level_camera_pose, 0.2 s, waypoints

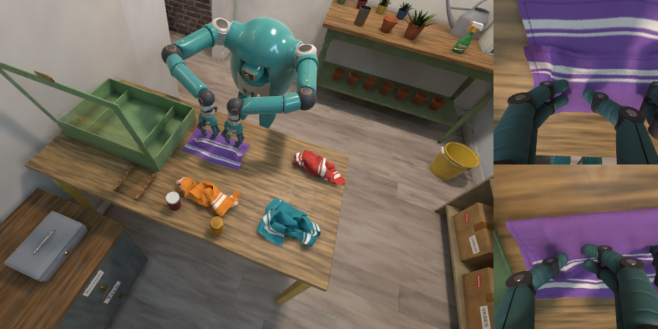R -101 973 861, 1 100 0, 93 -1 -36, 19, tips 0 -19 145, 12 18 147, -12 17 146. L 20 971 819, 0 100 0, -94 0 35, 18, tips 0 18 146, 12 -17 147, -12 -17 147. Base. Camera 1021, 8 81 58, 100 -9 0
R475743465501600500593499464019t500500500i500500500m500500500 L505743455500600500406500535018t500500500i500500500m500500500 B500500500

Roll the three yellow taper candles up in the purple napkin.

R475744465501600500593499464020i500500499 L505744455500600500406500535020t500501500i500499500m500499500
